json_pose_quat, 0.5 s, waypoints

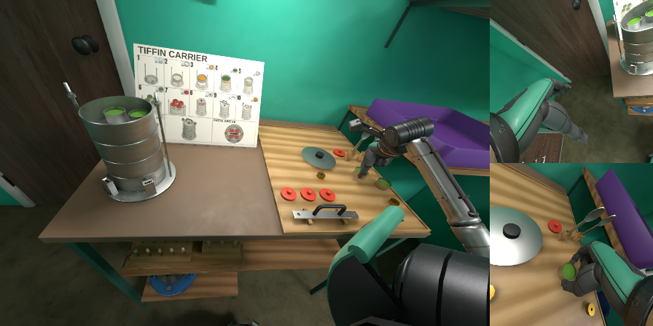R 281 -662 48, -8 -3 -100, 36 -93 0, 21, tips 15 21 124, 15 71 125, 7 44 65, -9 40 58, -21 40 53. L 458 244 246, 0 0 -100, -100 0 0, 96, tips 15 12 123, 21 -106 124, 4 -106 125, -13 -107 122, -28 -104 102. Base. Head -35 29. Camera 184 -52 394, 57 -50 -65, -56 -82 14
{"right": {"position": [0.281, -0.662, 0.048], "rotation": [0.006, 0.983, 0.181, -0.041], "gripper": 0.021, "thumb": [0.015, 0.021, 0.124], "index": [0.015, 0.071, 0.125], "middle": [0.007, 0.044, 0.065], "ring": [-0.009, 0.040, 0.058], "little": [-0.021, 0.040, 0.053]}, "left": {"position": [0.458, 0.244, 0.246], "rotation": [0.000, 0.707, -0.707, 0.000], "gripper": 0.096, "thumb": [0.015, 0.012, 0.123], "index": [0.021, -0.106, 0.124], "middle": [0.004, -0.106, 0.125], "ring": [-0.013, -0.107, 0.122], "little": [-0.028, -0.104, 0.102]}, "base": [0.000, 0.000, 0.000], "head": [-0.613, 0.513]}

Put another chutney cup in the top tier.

{"right": {"position": [0.354, -0.595, 0.110], "rotation": [0.006, 0.982, 0.182, -0.042], "gripper": 0.007, "thumb": [0.016, 0.032, 0.122], "index": [0.016, 0.061, 0.123], "middle": [0.007, 0.044, 0.064], "ring": [-0.010, 0.042, 0.057], "little": [-0.021, 0.042, 0.051]}, "left": {"position": [0.458, 0.244, 0.247]}, "head": [-0.611, 0.513]}
